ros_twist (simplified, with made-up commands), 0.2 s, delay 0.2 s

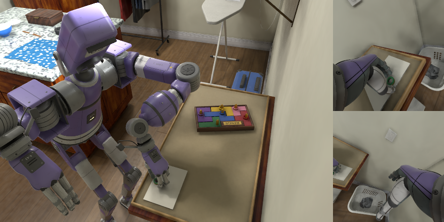R 378 -339 298, 0 0 -100, 100 0 0, 96, tips 15 -12 123, 21 106 124, 4 106 125, -13 107 122. L 440 -51 29, 0 0 -100, -98 20 0, 33, tips 15 -22 125, 24 -71 126, 7 -71 126, -10 -41 66. Base. Camera 818 -436 854, -47 58 -67, 81 59 -5

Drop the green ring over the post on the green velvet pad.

right_twist: {linear: {x: 0.000, y: 0.000, z: 0.000}, angular: {x: 0.00, y: 0.00, z: 0.00}}
right_gripper: {position: 0.096}
right_thumb: {thumb_x: 0.000, thumb_y: 0.000, thumb_z: 0.000}
right_index: {index_x: 0.000, index_y: 0.000, index_z: 0.000}
right_middle: {middle_x: 0.000, middle_y: 0.000, middle_z: 0.000}
right_ring: {ring_x: 0.000, ring_y: 0.000, ring_z: 0.000}
left_twist: {linear: {x: 0.000, y: 0.000, z: 0.000}, angular: {x: 0.00, y: 0.00, z: 0.00}}
left_gripper: {position: 0.020}
left_thumb: {thumb_x: 0.000, thumb_y: -0.022, thumb_z: 0.000}
left_index: {index_x: 0.003, index_y: 0.022, index_z: 0.000}
left_middle: {middle_x: -0.002, middle_y: 0.023, middle_z: 0.000}
left_ring: {ring_x: 0.000, ring_y: 0.000, ring_z: 0.000}
cmd_vel: {linear: {x: 0.000, y: 0.000}, angular: {z: 0.00}}
